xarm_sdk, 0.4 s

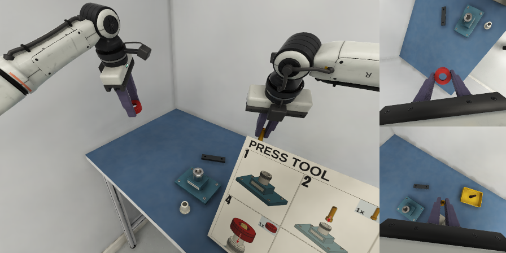R 612 -166 1090, 42 -7 -90, -17 -98 0, 13. L 668 240 1127, 32 0 -95, -94 -8 -32, 49. Base. Camera 159 9 1391, 84 8 -54, 9 -100 0
right.set_servo_cartesian([611.9, -165.5, 1090.1, -179.8, -25.3, -10.1])
right.set_gripper_position(86)
left.set_servo_cartesian([667.9, 239.8, 1127.0, -161.3, -1.4, -85.8])
left.set_gripper_position(323)
base.move(0.0, 0.0, 0.0)

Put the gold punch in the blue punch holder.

right.set_servo_cartesian([613.0, -72.3, 1073.0, -179.9, -25.3, -15.3])
right.set_gripper_position(0)
left.set_servo_cartesian([667.7, 239.5, 1127.3, -161.4, -1.4, -85.7])
left.set_gripper_position(257)
